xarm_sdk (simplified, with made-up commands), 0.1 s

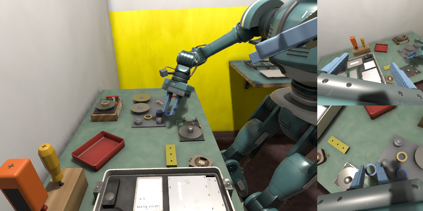R 491 -86 78, 41 27 -87, 54 -84 0, 29. L 432 268 381, 81 -36 -46, -54 -78 -33, 110. Base. Camera 657 532 461, -17 -86 -49, -98 22 -3
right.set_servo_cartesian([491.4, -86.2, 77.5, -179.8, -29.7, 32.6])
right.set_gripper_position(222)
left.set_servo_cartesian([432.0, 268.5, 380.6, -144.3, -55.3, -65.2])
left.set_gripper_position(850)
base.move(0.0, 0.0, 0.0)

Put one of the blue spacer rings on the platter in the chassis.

right.set_servo_cartesian([457.9, -52.6, 74.5, -179.8, -29.7, 33.1])
right.set_gripper_position(0)
